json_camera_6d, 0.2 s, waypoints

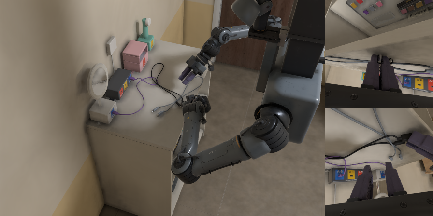R 106 -141 1859, -64 72 26, 47 64 -61, 27. L 114 -19 1844, -30 -3 95, -91 31 -28, 8. Base. Camera 1345, -1 -69 -73
{"right": {"position": [0.106, -0.141, 1.859], "rotation": [0.605, 0.269, 0.750, 0.471, 0.639, -0.608], "gripper": 0.027}, "left": {"position": [0.114, -0.019, 1.844], "rotation": [0.286, 0.951, 0.121, -0.910, 0.309, -0.276], "gripper": 0.008}, "base": [0.000, 0.000, 0.000]}

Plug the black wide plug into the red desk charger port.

{"right": {"position": [0.105, -0.140, 1.859], "rotation": [0.603, 0.269, 0.751, 0.474, 0.637, -0.608], "gripper": 0.027}, "left": {"position": [0.114, -0.031, 1.830], "rotation": [0.153, 0.975, 0.163, -0.937, 0.196, -0.288], "gripper": 0.000}, "base": [0.001, 0.000, 0.000]}
